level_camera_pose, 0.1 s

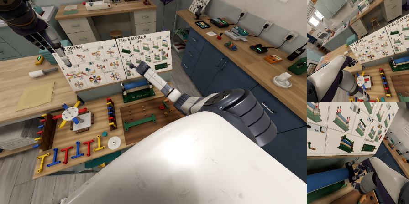R -27 602 596, 1 100 0, 45 0 90, 28, tips 15 25 124, 24 68 125, 6 68 125, -10 40 63, -22 39 58. L -317 214 334, 0 100 0, 63 0 -78, 96, tips 15 12 123, 21 -106 124, 4 -106 125, -13 -107 122, -28 -104 102. Base. Head -39 57. Camera 782, 0 84 54, 100 0 0
R493650399501600500545500590028t500500500i500500500m500500500r500500500l500500500 L421554333500600500563500422096t500500500i500500500m500500500r500500500l500500500 B500500500 E500500

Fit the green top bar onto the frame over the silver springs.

R494642399501600500545500590028r500500502l501501500
